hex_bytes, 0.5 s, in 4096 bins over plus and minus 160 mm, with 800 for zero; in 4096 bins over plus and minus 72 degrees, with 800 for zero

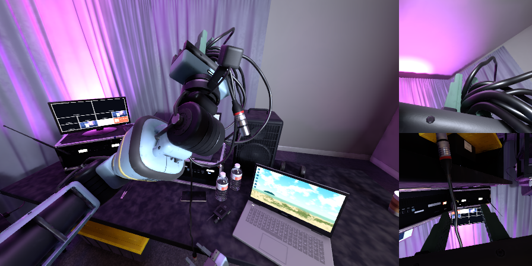R -20 647 325, -69 23 68, -66 17 -73, 49. L 15 -61 356, 9 -70 71, 76 50 40, 12. Head 14 23. Camera 701, 0 39 92, 100 0 0

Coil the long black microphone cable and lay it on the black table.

5FC7513928008107808DD800800800800800800FFF800800
